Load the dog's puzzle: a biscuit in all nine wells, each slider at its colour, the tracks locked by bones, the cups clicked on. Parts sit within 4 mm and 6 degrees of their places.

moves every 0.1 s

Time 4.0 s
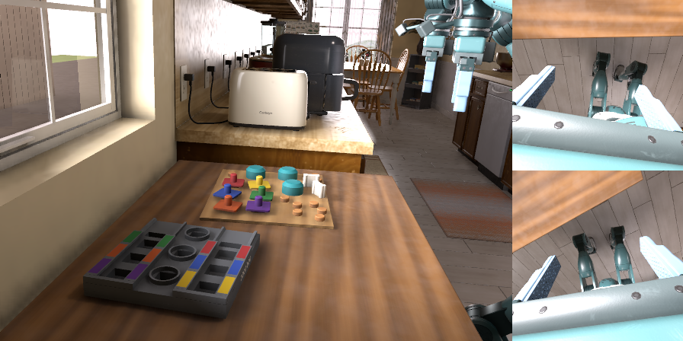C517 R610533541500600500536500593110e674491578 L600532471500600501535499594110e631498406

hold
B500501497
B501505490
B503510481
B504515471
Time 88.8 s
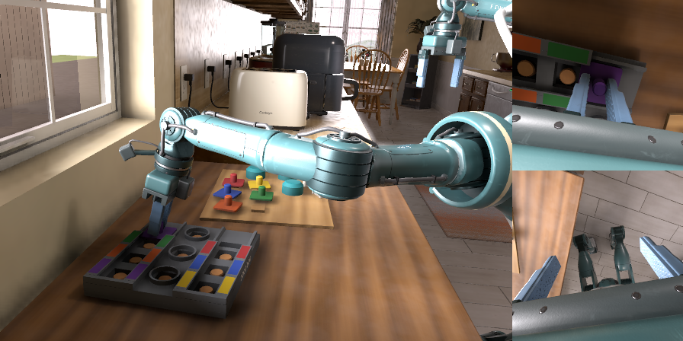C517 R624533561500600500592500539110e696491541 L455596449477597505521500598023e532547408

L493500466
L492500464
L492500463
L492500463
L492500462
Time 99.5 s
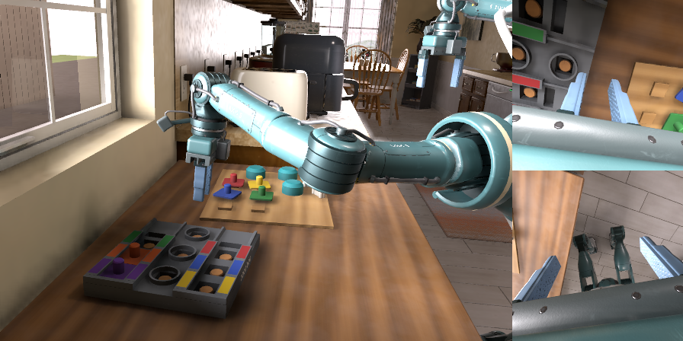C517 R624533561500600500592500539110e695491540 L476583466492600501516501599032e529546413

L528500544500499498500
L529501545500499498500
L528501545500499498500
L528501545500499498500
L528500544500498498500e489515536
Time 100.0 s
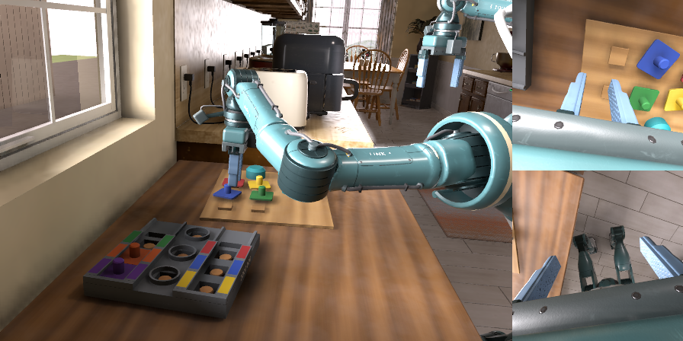C517 R624533561500600500592500539110e695491540 L493583493496600500514501599032e523555428

L528501544500498497500e492512537
L527507543
L524515539500499498500
L518519529501499498500
L511518517501499498500
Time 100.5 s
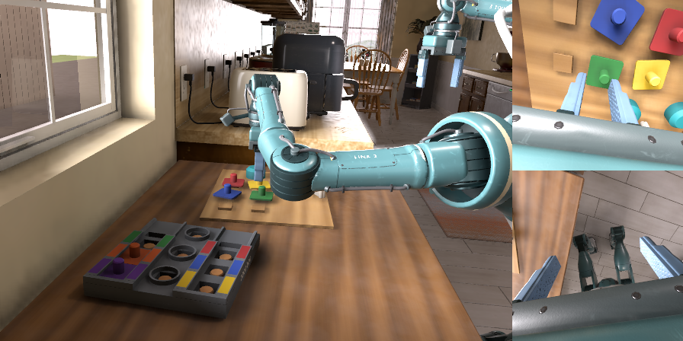C517 R624533561500600500592500539110e695491540 L507589515500600500512500599032e520561446

L505511507
hold
L500500500
hold
L500501500
L500508500
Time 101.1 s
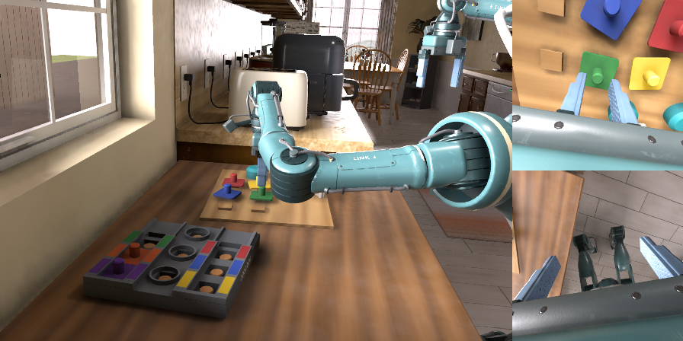C517 R624533561500600500592500539110e695491540 L508592517501600500511500599032e520562447

L499516500
L499517500500501500500
L500513500
L500507500
hold
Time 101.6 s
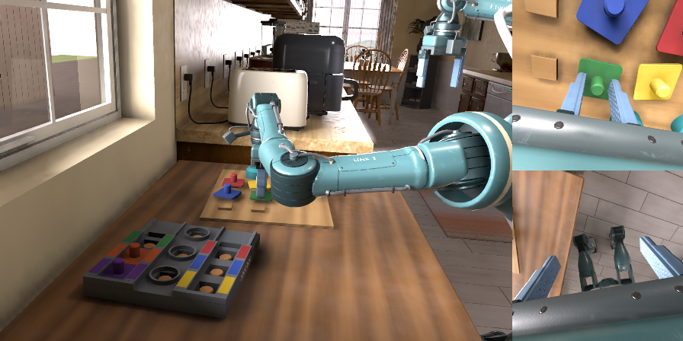C517 R624533561500600500592500539110e695491540 L508599516501600500512500599032e520564445

hold
L500500500500500500482
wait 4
L500500500500500500496
hold
hold
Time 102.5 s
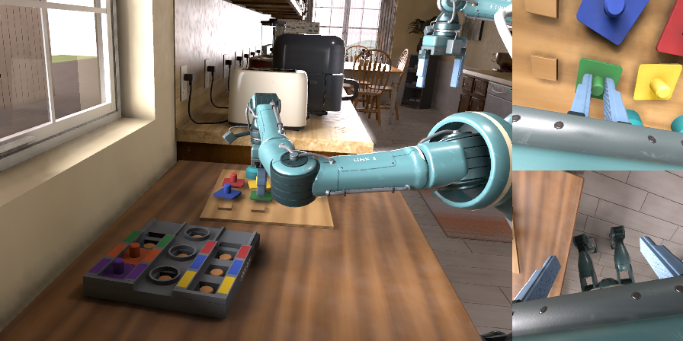C517 R624533561500600500592500539110e695491540 L508599516501600500512500599017e520564445

L499487499
L496473495
L489465487500501500500
L482464478
L475475469500501500500
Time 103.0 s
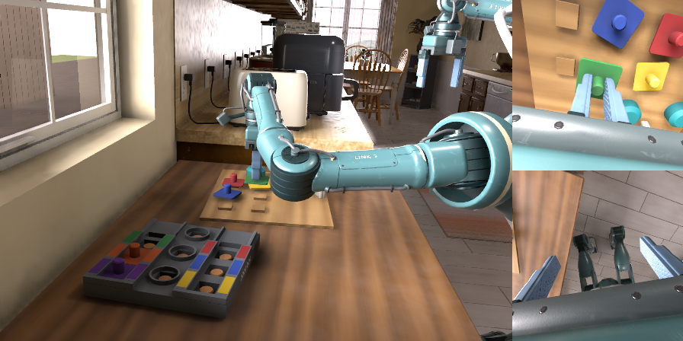C517 R624533561500600500592500539110e695491540 L503585511501600500513500599017e520560444

L469489463500502501500
L467497460499502501500
L466499459499502500500
L466500460
L466500460500501501500
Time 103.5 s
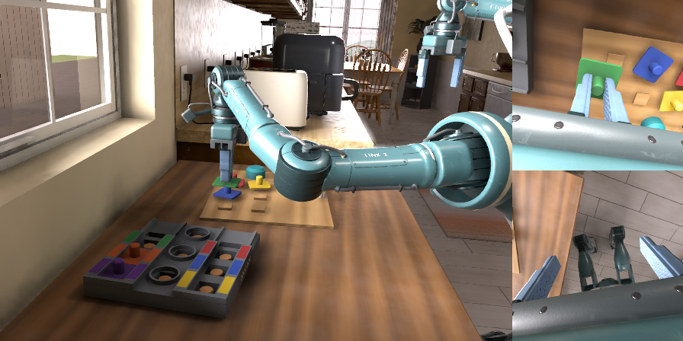C517 R624533561500600500592500539110e696491540 L485582489501600500516500599017e522555430

L466500460500502501500
L467500459
L467500460500502500500
L466501460
L468509463500502501500
